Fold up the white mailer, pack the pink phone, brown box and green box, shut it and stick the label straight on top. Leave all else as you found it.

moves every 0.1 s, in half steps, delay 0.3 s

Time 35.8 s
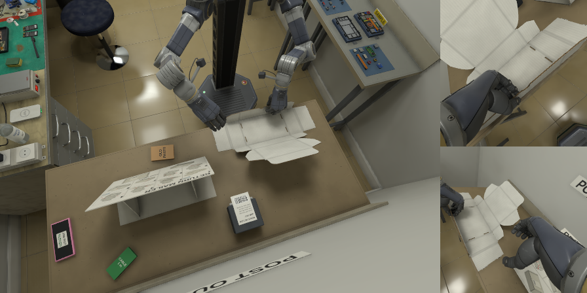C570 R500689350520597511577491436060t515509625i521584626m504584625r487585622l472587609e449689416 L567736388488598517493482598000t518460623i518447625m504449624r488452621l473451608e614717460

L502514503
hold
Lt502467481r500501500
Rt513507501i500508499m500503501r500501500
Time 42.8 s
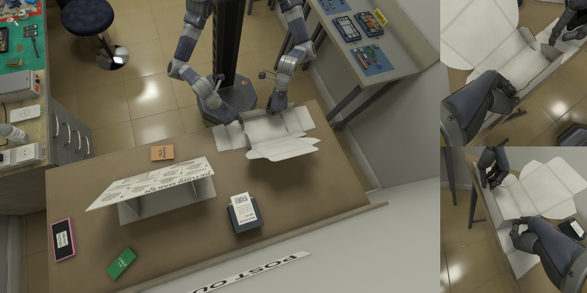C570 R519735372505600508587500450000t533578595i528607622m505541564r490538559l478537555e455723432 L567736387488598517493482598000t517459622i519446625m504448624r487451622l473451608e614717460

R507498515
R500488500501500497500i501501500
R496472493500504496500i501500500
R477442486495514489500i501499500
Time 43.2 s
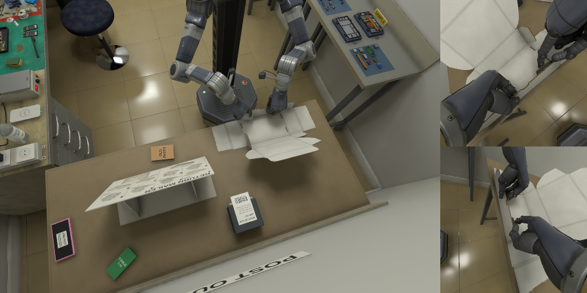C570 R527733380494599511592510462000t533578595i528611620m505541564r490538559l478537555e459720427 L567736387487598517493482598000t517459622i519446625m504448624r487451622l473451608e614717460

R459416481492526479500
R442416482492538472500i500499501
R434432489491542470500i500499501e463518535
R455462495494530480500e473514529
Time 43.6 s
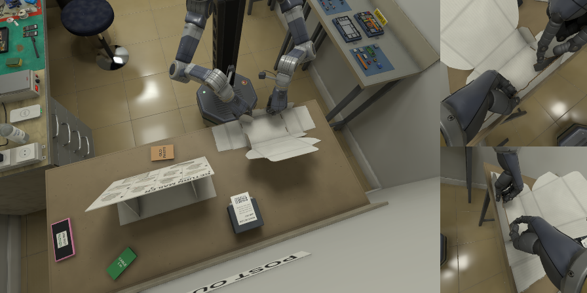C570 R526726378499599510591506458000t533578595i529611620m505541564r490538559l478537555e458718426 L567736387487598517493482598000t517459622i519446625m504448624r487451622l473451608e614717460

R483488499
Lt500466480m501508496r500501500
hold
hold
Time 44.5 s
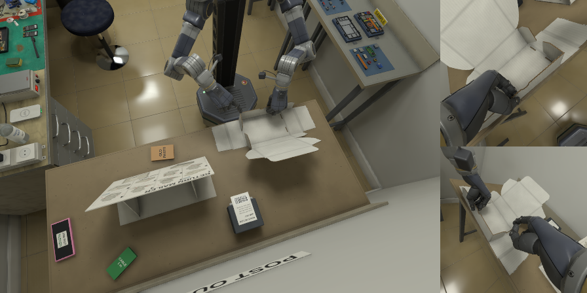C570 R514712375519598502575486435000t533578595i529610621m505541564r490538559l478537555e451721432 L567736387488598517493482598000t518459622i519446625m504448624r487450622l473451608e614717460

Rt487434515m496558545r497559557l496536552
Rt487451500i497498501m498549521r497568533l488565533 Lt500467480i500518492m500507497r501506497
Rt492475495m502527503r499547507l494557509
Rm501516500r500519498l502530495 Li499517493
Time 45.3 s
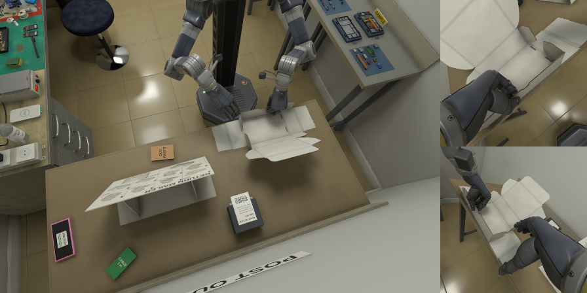C570 R514712375519598502575486436096t515489623i521606624m504603625r487605622l471600605e451721432 L567736387487598517493482598000t518459622i520446625m503448624r487452622l473451608e614717460

Rt500518502i500488501m500488500r500488500l500490505 L494504509488502496500t498490496i499504498m500501499r500501500
Rt500516501i500487501r500488500l500490505 L491498515474502493500t500501500i501499500m500499500r500499500l500499500
R501498502t500511500i500489500m500489500r500489500l500488502 L489498521468502490500t500502500i500498500m500498500r500498500l500498500
Rt500511500i500489500m500488500r500488500l500488501 L492498521466502491500t499502499i500497500m500496500r500496500l500496500
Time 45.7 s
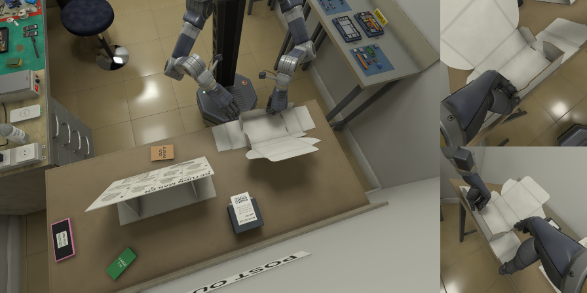C570 R514712375519598502575486436095t515493624i521602625m504603625r487603622l473597606e451721432 L567736387488598515493484598000t519459622i521446626m504448624r487451622l473451608e614717460

Rt500513500i500489500m500488500r500488500l500490500 L494500525466500491500t499502499i500496500m499495500r500495500l500495500
Ri500489500m500488500r500488500l500497499 L494504525466500491500t497512501i500486500m500486501r500485500l499485501e505538553
Rt500502500i500494500m500490500r500494500l500497500 L493500526470500493500t497515502i500485499m500487501l499483501e504532547
Rt500502500i500495500m500495500r500495500 L494490528475500494500t497509502i500491500m501491501r500492499l500489501
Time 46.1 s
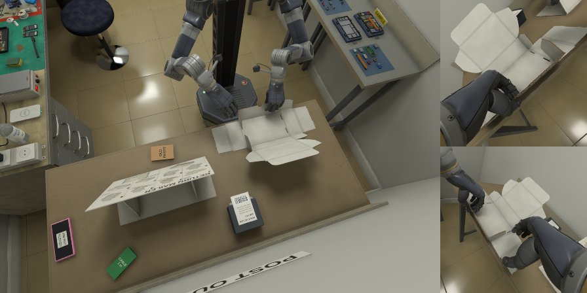C570 R514712375519598502575487435060t515511625i521586626m504587626r487587622l473581610e451720432 L565736390495600492494508600005t519464622i521443626m503445624r487448622l473448608e616724467

Rt500502499m500499499r500496500 L494472532i500499500r500493500l500493500
R504502507497502499500t501515497i500491499m500497499 L500456533l500496500
R525510529490512499500t500503500i500497500m500498500 L526442522511500503500
R549520555485524498500t501511498i500493498m500495499 L557436511523500507500
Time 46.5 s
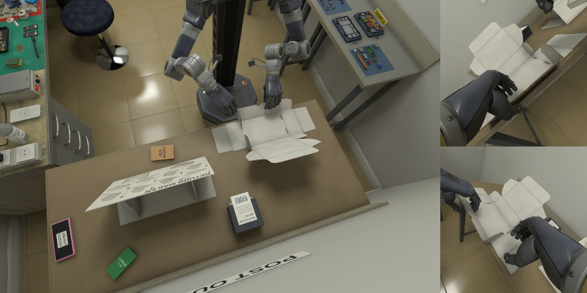C570 R514712375519598502575487436044t515518625i521577626m504576625r487577622l472577609e451721432 L564735395500596472495528596031t515476624i521429625m504432625r487435621l473432610e616732478

R567526573480530498500t499493501i500503500m500500501 L580436504527504509500
R577528581476534499500 L595444497524512508500e548450486
R580532582476534499500 L605458491513524509500e554468518
R577532574477532498500m500501500e543540546 L610474487501532509500
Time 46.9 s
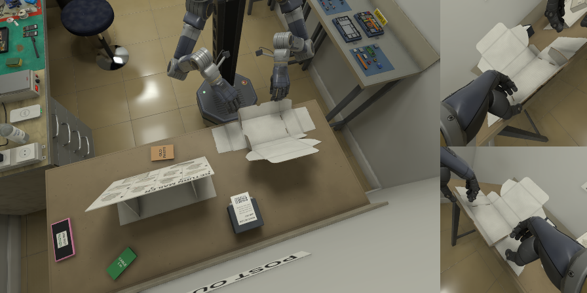C570 R521715382520598492567480428028t516528623i521569624m504572624r487575622l472577609e453726437 L571722399497598482494518598030t515476624i521430625m504431625r487430622l473428609e619727473

R563532548482524497500e535528537 L612484486495536508500
R545534519489514497500 L611486485493538507500
R531538497 L610484483493540507500
R525534487 L603484483493536507500
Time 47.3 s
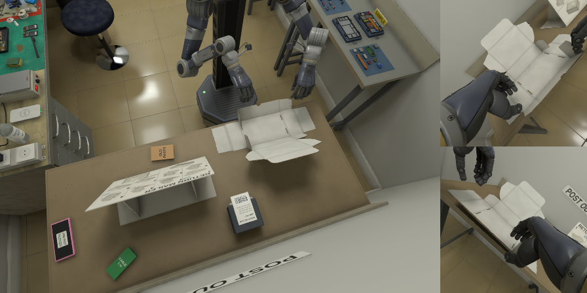C570 R538722398517594471548466419040t515520624i521574625m504574626r487575622l473577609e463738448 L595714397489599491512511599030t515476624i521430625m504431625r487430622l473428609e630720476

R514520491 L561490492494522506500
L519496500
R497500502
hold
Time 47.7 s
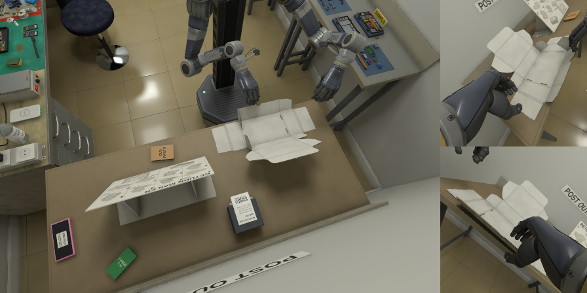C570 R545730397516593467544464418040t515519624i521574625m504575626r487575622l473577609e468742454 L617711393480597490537517591030t515476624i521431625m504431625r487430622l473428609e636716480

hold
hold
R497498499 L497502499
R496498500
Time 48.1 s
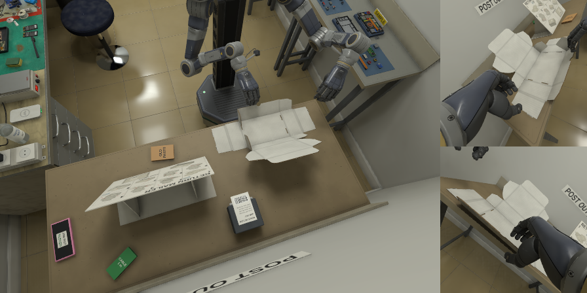C570 R545730397517593467544463418040t515519624i521574625m504575626r487575622l473577609e468742454 L618711394480597489538518591030t515476624i521430625m504431625r487430622l473428609e637715480

hold
L498500501
hold
hold
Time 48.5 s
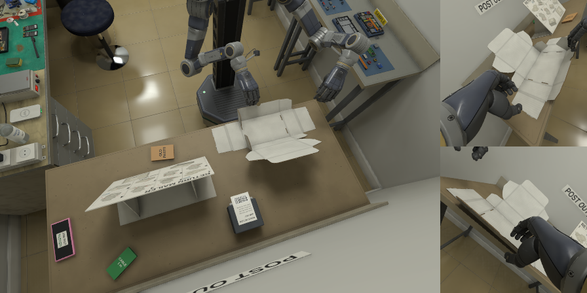C570 R545730397516593467544463418040t515519624i521574625m504575626r487575622l473577609e468742454 L618711393480597489538518591030t515476624i521430625m504431625r487430622l473428609e637715480

R500510486t500505500i500496500m500494500r500495500l500496500
R502520470501500502500
R503524467t500505500i500496500m500494500r500494500l500496500
R505524473t500504500i500496500m500494500r500494500l500496500
R505524478t500503500i500496500m500494500r500494500l500496500
R503522482t500504500i500496500m500494500r500494500l500495500 L498498504
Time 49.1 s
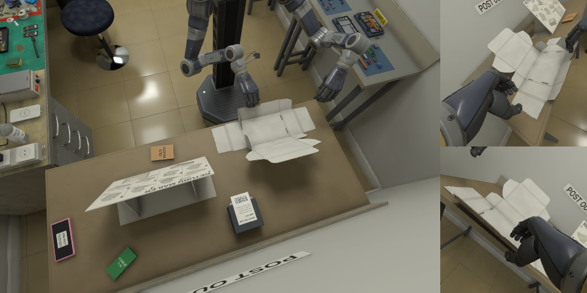C570 R546732394516593468544464418033t515523624i521571625m504570626r487571622l472574609e468742454 L618711393480597489538518591030t515476624i521430625m504431625r487430622l473428609e637715480

R501514490t500504500i500496500m500494499r500494500l500495500
Rt500504500i500496500m500494500r500494500l500494500
Rt500504500i500496500m500495500r500494500l500494500
Rt500504500i500495500m500495500r500494500l500494500
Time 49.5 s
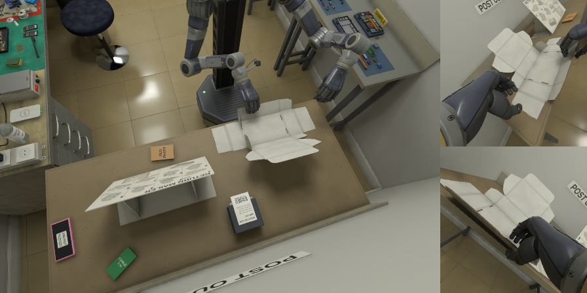C570 R547737388516593468544464418022t515527624i521566625m504563626r487564622l472568610e467742454 L618711393480597489538518591030t515476624i521430625m504431625r487430622l473428609e637715480

Rt500504500i500495500m500494500r500494500l500494500
Rt500504500i500495500m500495500r500495500l500494500
Rt500504500i500495500m500496500l501494500
Rt500505500i500495500
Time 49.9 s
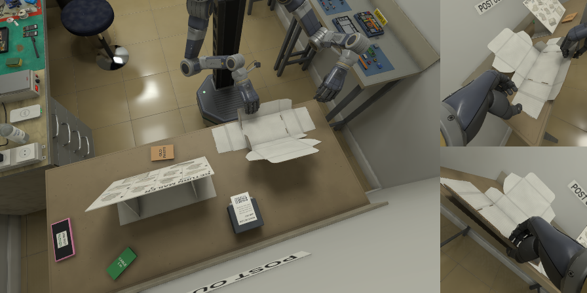C570 R547738388516593468544464418011t515532624i521561625m504556625r487556622l472561610e467742455 L618712393480597489538518591030t515476624i521430625m504431625r487430622l473428609e637715480

Rt500499500i500495500m500499499
R498500501503500501500t501508498i500496499m500496498r500496500l500496500
R500498496511500503500t502523491i499489495m501492496
R501496487522500505500t504535482i499483491m501489494
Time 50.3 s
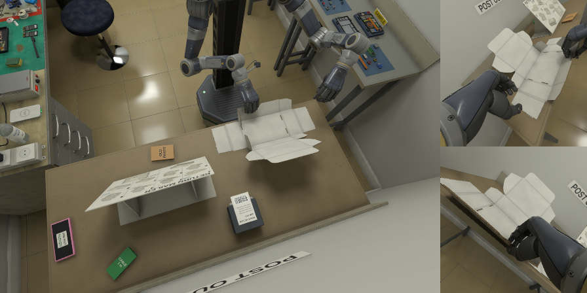C570 R547738388516593468544464418003t515536625i521555626m504552626r487551622l473553610e468742455 L618711393480597489538518591030t515476624i521430625m504431625r487430622l473428609e637715480

R504496483529500508500t505536480i498480489m501487493
R505496482534500509500t504534481r501495497
R507496481535498511500i493481490m501489494e515448422
R507498481535498511500t501533482m501488494e517448430
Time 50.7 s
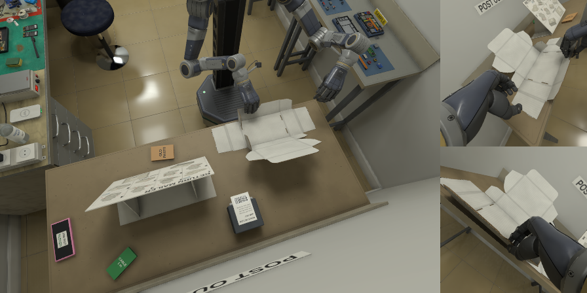C570 R547737387514596475545471415000t516539624i524554625m504551626r487548622l472550610e468739448 L618711393480597489538518591030t515476624i521430625m504431625r487430622l473428609e637715480

R506500480537500510500
R506502480536500508500
R507510484529500508500
R505516490520500506500
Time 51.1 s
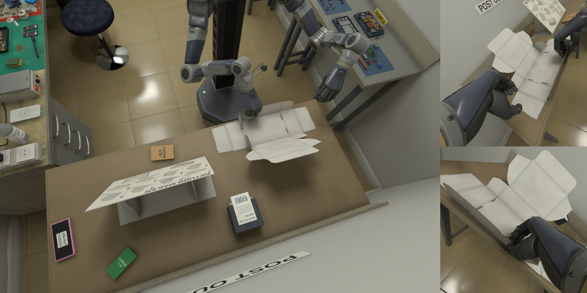C570 R548736383507600499547496412000t518540623i522553625m506551626r487547621l473550610e471728431 L618712393480597489538518591030t515476624i521430625m504431625r487430622l473428609e637715480

R502516496
R500516500506500501500
hold
Ri498482492m497487493
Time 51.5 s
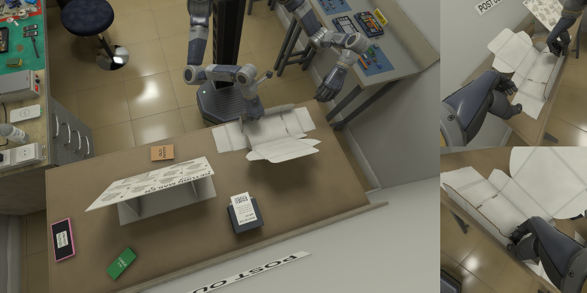C570 R549736380502598519546516413000t517539623i522553624m508551626r487546621l473550610e476721423 L618711393480597489538518591030t515476624i521430625m504431625r487430622l473428609e637715480

hold
hold
Lt515495500i500489501m500494502r500499500
Lt540475492i502465497m500479505r499488502l498496500
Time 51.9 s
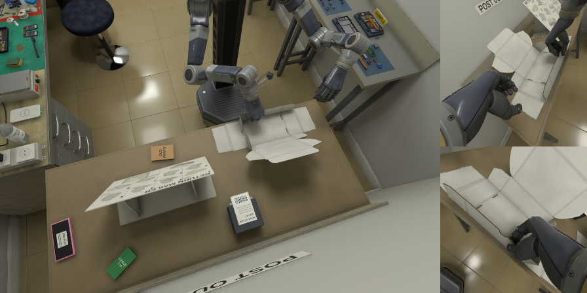C570 R549736379502598521546518413000t517539623i520552624m507550625r487546621l473550610e476721423 L618711393480597489538518591030t515476624i521430625m504431625r487430622l473428609e637715480

Lt549455477i504446486m500451499r498465500l495485498
Lt534442461i505443473m500436485r496440486l491468491
Lt500442456i503466479m501444474r496444476l491461483
Lt488464471m501469479r498469482l494470482
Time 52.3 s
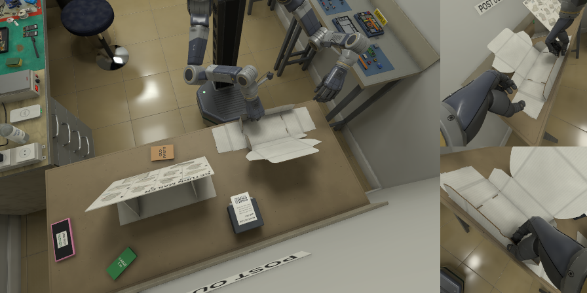C570 R549736379502598521547518413000t517539623i519552625m507550625r487546621l473550610e477721423 L618711393480597489538518591035t534469624i522415626m504422628r487427623l472427609e637715480

Rt501534482i501483491m498487492 Lt490487491i501495494m501492493r500489491
Lt496500503i501501501m500510508r500497497l499495495
Lt495508511i502510509m500554522r501523514l500505504
Rt501533482m500488493 Lt488514516i502524518m500596496r505578513l506544516
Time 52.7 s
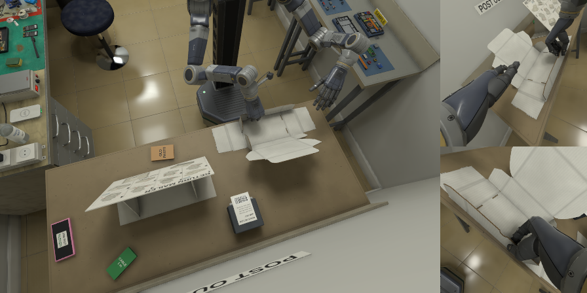C570 R549736379502598521547518413000t517539623i519552625m507550625r487546621l473550610e476721423 L618711393480597489538518591028t563400575i526361602m504352607r483361604l462385594e637715480

Lt479519515i502521515m501590453r507599473l514577494
Rm501490494 Lt480515510i500518511m502548441r505569440l515569460
Rm503492496 Lt486507502i500510505l516531454
Lt495503500l505504475
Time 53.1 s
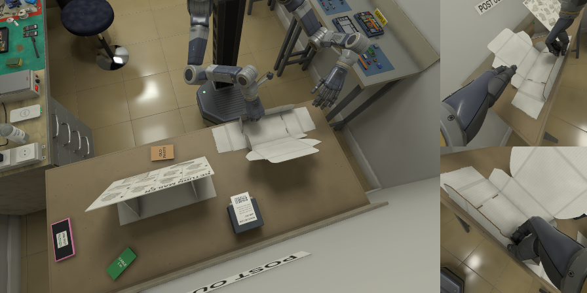C570 R549736379502598521547518413000t516539623i520552624m504550625r487546621l473550610e477721423 L618711393480597489538518591000t554406586i528372611m503412626r485394620l463396600e637715480

Lt499503500m500499494r500499495l500498492
Rt500533482m501490494 L500504493503500501500t500503501l500499495
L509528459511498507500t500502500l500499497
L519552422521496515500r500500499
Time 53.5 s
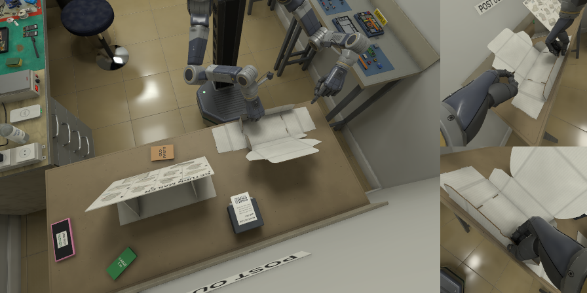C570 R549736380502598521547518413000t516539623i520552624m504550625r487546621l473550610e477721423 L618711394480597489538518591000t533419594i529390621m505460568r490463561l478463559e637715480

L520560412524496516500l500500499
L518556420519496512500
L515558429514498508500
L511568439508498505500
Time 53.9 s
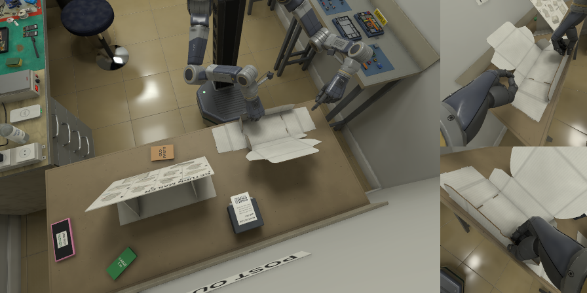C570 R549736380502598521547518413000t516539623i520552624m503550625r487546621l473550610e477721423 L620717385474597498536512592000t533422594i529390621m505459564r490462559l478462555e635711474

L506574446
L488570458500498500500
L471558473497500499500
L473530503489506497500
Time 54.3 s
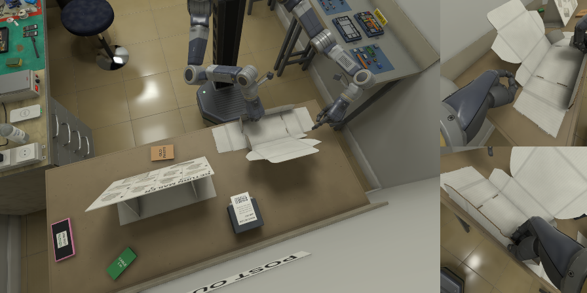C570 R550736379502598521547518413000t516539623i520552624m503550625r487546621l473550610e477721423 L623731370467594509534503594000t533422594i529390621m505459564r490463558l478462554e630702460

L482502535479510497500e522568557
Rt499533482m502491495 L485492555472510496500
L478498559469508496500
L465502550470500493500
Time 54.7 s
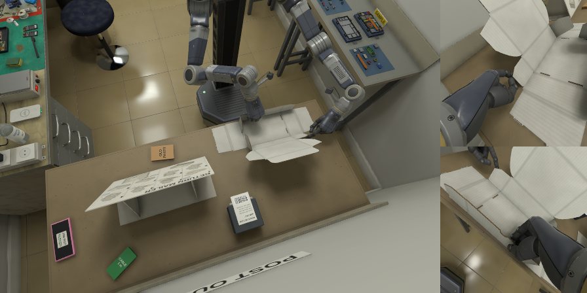C570 R549736379502598521547518413000t516539623i520552624m503549625r487546621l473550610e477721423 L619743364467594507536506593000t533422594i529390621m505459564r490463558l478462554e625703457

L452502540471492492500
L439498531481484488500
L430496520490480488500i500501501
L428498503493484488500
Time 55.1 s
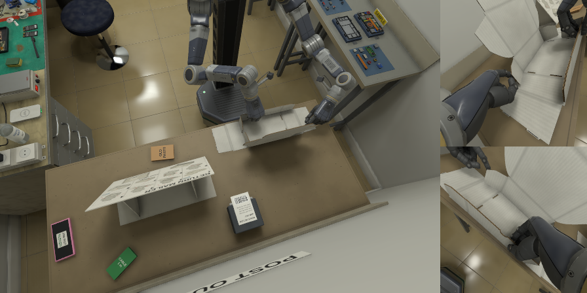C570 R550736380502598521547518413000t516540623i520552624m503550625r487546621l473550610e476721423 L615742375471595487540525588000t533422594i529390621m505459564r490463558l478462554e627722475

L430504487495490489500
L440510469496496493500i501499500
L452516454492500498500i502499499
Rt498532483m502490495 L469520451i501501500
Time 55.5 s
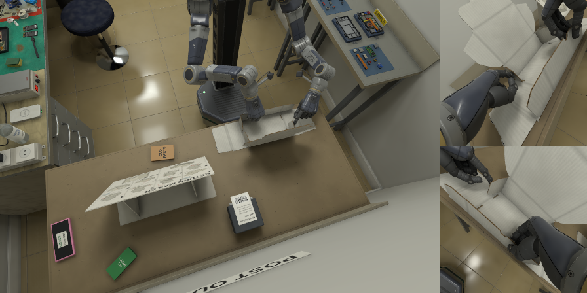C570 R549736380502598521547518413000t516540623i520553624m503550625r487546621l473550610e477721423 L601742379482595473531531590000t533422594i528391622m505459564r490463558l478462554e619734485

L482520457i501500499
L493512474
Li501498499
L500492504498500501500i500498499
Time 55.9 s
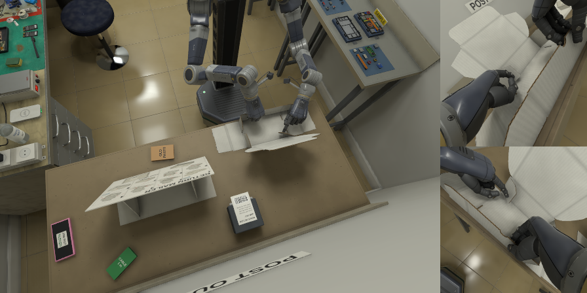C570 R549736380502598521547518413000t516540623i520553624m503550625r487546621l473550610e477721423 L591745370485594469530534589000t533422594i529391622m505459564r490463558l478462554e615733480

L504482514499500503500e510500508
L509458532499500506500e515500516
L510434550500500507500i499500500
L509422567505500504500
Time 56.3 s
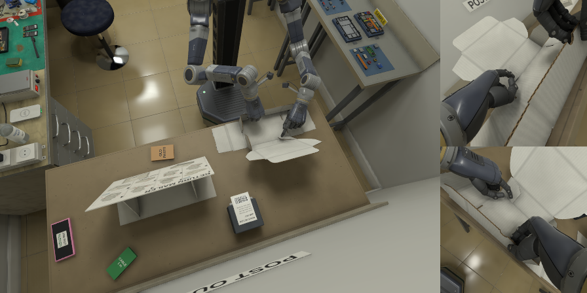C570 R549736380502598521547518413000t516540623i520552624m504550625r487546621l473550610e477721423 L590746367485594468530535589000t533422594i530390621m505459564r490463558l478462554e615732478

L510422579512502500500
L517442591517504497500
L528466601520508494500
L536486605522512493500
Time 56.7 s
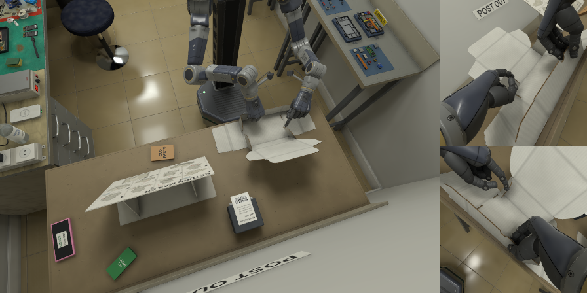C570 R549736380502598521547518413000t516540623i520553624m504550625r487546621l473550610e477720423 L592733377482593469529535589000t533422594i529390621m505459564r490463558l478462554e618733483

L540502600521512492500
L533526579516510495500
Rt497532483i500482491m501489494 L524548553510508496500e490522544
L517562527506504498500e481524541
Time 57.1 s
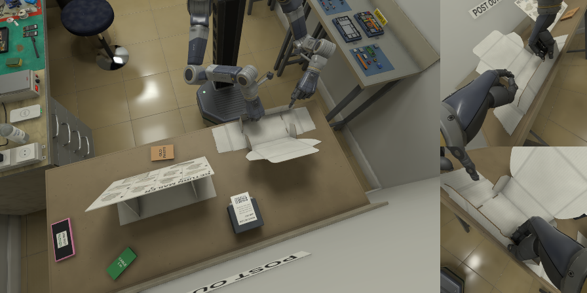C570 R549736380502598521547518413000t516540623i520552624m504550625r487546621l473550610e477720423 L598725399484597482534523591000t533422594i529390621m505459564r490463558l478462554e623732488

L514560503
L515538472503500498500
L516512447
L505498433505502497500
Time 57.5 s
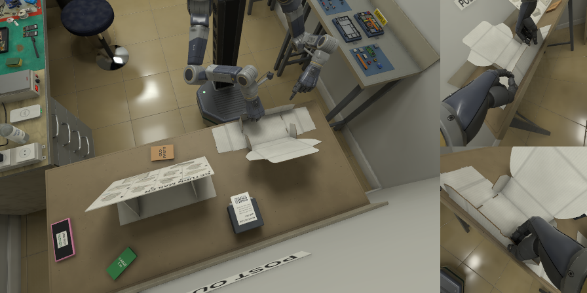C570 R549736380502598521546518413000t516539623i520552624m505550625r487546621l473550610e477721423 L603734412486598490540515591000t533422594i529390621m505459564r490463558l478462554e620737497

L490494431510504496500i500501501
L469490436511508495500i500499500
L455488448512510493500i500499500
L443484462514516491500i500497499
